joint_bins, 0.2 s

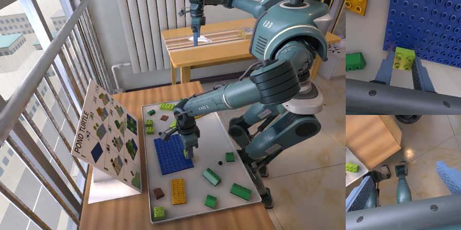R joints 96 52 -79 110 -81 103 -120, 420 -220 255, 0 0 -100, 0 -100 0, 110. L joints -52 115 20 106 98 -55 55, 386 407 53, -2 0 -100, 44 -90 -1, 30. Torso joints 344. Base. Camera 286 943 700, 20 -74 -64, -98 -19 -8

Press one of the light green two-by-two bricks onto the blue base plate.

128 128 128 128 128 128 128 255 119 133 131 123 130 134 126 1 128 128 128 128
